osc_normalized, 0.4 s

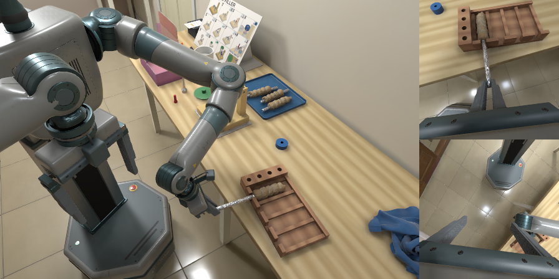R 496 -166 397, 0 0 -100, 0 100 0, 128. L 580 89 33, 26 36 -90, 82 -58 1, 13. Base. Camera 857 -304 872, -41 56 -72, 83 56 -3

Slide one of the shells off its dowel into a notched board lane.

[0.000, -0.002, 0.000, 0.000, 0.000, 0.000, -1.00, -0.048, -0.073, 0.042, 0.000, 0.000, 0.000, 0.84, 0.000, 0.000, 0.000]
